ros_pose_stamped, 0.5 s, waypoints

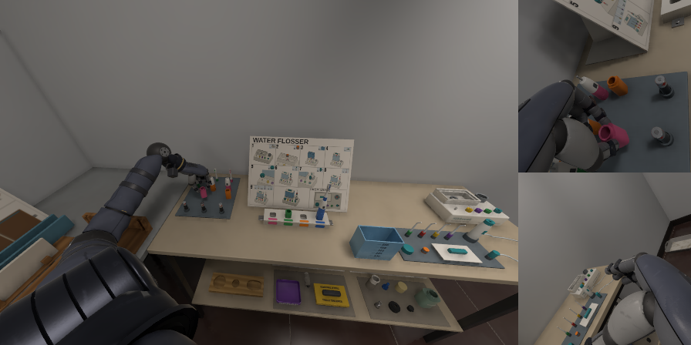R 338 -470 290, 71 67 -21, 69 -72 3, 96, tips 15 -12 123, 21 106 124, 4 106 125, -13 107 122, -28 104 102. L 431 566 81, 0 0 -100, -92 39 0, 8, tips 15 -30 124, 16 -62 125, 7 -44 67, -10 -40 60, -21 -40 54. Base. Head 36 36. Camera 121 51 566, 66 47 -59, 58 -81 0
right_pose: {position: {x: 0.3384, y: -0.4703, z: 0.2900}, orientation: {x: -0.718, y: -0.301, z: -0.586, w: 0.223}}
right_gripper: {position: 0.0960}
right_thumb: {thumb_x: 0.0149, thumb_y: -0.0120, thumb_z: 0.1231}
right_index: {index_x: 0.0211, index_y: 0.1056, index_z: 0.1242}
right_middle: {middle_x: 0.0039, middle_y: 0.1063, middle_z: 0.1253}
right_ring: {ring_x: -0.0126, ring_y: 0.1067, ring_z: 0.1216}
right_little: {little_x: -0.0282, little_y: 0.1044, little_z: 0.1022}
left_pose: {position: {x: 0.4313, y: 0.5657, z: 0.0814}, orientation: {x: 0.551, y: -0.835, z: 0.001, w: 0.000}}
left_gripper: {position: 0.0078}
left_thumb: {thumb_x: 0.0151, thumb_y: -0.0302, thumb_z: 0.1238}
left_index: {index_x: 0.0161, index_y: -0.0622, index_z: 0.1252}
left_middle: {middle_x: 0.0066, middle_y: -0.0439, middle_z: 0.0667}
left_ring: {ring_x: -0.0099, ring_y: -0.0404, ring_z: 0.0596}
left_little: {little_x: -0.0214, little_y: -0.0398, little_z: 0.0542}
base: {forward: 0.0000, left: 0.0000, turn_left: 0.000}
head: {pan: 0.621, tilt: 0.627}

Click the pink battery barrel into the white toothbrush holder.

right_pose: {position: {x: 0.3384, y: -0.4706, z: 0.2898}, orientation: {x: -0.718, y: -0.301, z: -0.586, w: 0.223}}
left_pose: {position: {x: 0.4665, y: 0.4574, z: 0.1045}, orientation: {x: 0.446, y: -0.895, z: 0.000, w: 0.004}}
left_gripper: {position: 0.0000}
left_thumb: {thumb_x: 0.0204, thumb_y: -0.0683, thumb_z: 0.1052}
left_index: {index_x: 0.0228, index_y: -0.0242, index_z: 0.1045}
left_middle: {middle_x: 0.0066, middle_y: -0.0444, middle_z: 0.0629}
left_ring: {ring_x: -0.0100, ring_y: -0.0414, ring_z: 0.0570}
left_little: {little_x: -0.0216, little_y: -0.0414, little_z: 0.0512}
head: {pan: 0.620, tilt: 0.627}
